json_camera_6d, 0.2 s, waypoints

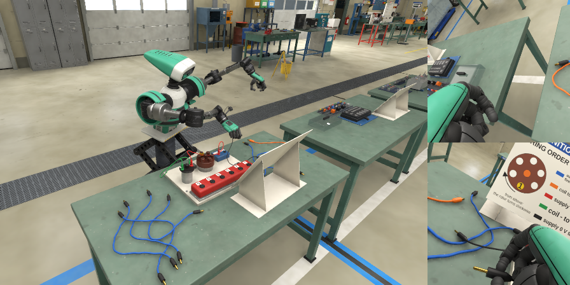R 148 -20 1728, 28 87 42, 63 16 -76, 1, tips 17 35 106, 19 56 108, 7 45 63, -10 43 56, -22 42 51. L 308 -358 1903, -4 88 47, -99 -8 8, 16, tips 18 -25 106, 17 -68 108, 6 -44 74, -10 -40 66, -21 -39 60. Base. Camera 917, 4 -88 -48
{"right": {"position": [0.148, -0.020, 1.728], "rotation": [0.725, -0.472, 0.501, 0.631, 0.165, -0.758], "gripper": 0.001, "thumb": [0.017, 0.035, 0.106], "index": [0.019, 0.056, 0.108], "middle": [0.007, 0.045, 0.063], "ring": [-0.010, 0.043, 0.056], "little": [-0.022, 0.042, 0.051]}, "left": {"position": [0.308, -0.358, 1.903], "rotation": [-0.106, 0.466, -0.879, -0.994, -0.084, 0.075], "gripper": 0.016, "thumb": [0.018, -0.025, 0.106], "index": [0.017, -0.068, 0.108], "middle": [0.006, -0.044, 0.074], "ring": [-0.010, -0.040, 0.066], "little": [-0.021, -0.039, 0.060]}, "base": [0.000, 0.000, 0.000]}

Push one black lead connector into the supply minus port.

{"right": {"position": [0.134, -0.018, 1.701], "rotation": [0.442, -0.137, 0.886, 0.887, -0.080, -0.455], "gripper": 0.001, "thumb": [0.018, 0.040, 0.104], "index": [0.020, 0.050, 0.105], "middle": [0.006, 0.044, 0.063], "ring": [-0.011, 0.043, 0.056], "little": [-0.022, 0.042, 0.051]}, "left": {"position": [0.307, -0.358, 1.903], "rotation": [-0.114, 0.460, -0.880, -0.993, -0.091, 0.081], "gripper": 0.016, "thumb": [0.018, -0.025, 0.106], "index": [0.017, -0.068, 0.108], "middle": [0.006, -0.044, 0.074], "ring": [-0.010, -0.040, 0.065], "little": [-0.021, -0.039, 0.059]}, "base": [0.000, 0.000, 0.000]}
